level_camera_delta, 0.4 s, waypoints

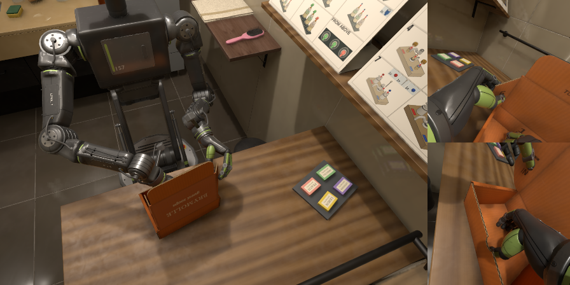R -97 896 408, -1 100 0, 97 1 -25, 56, tips 15 11 124, 21 81 126, 4 83 125, -13 83 122, -27 85 110. L 33 762 429, -7 40 -92, -97 19 15, 5, tips 15 -36 125, 22 -57 126, 3 -55 126, -12 -53 121, -27 -53 109. Base. Camera 1734, 2 81 59, 100 -3 0

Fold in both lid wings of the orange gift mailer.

R497514501501500504508t500500500i500511500m499503501r500500500l500501500 L501502499500500500525t500512499i500487499m500485499r500484501l500482500 B500500500
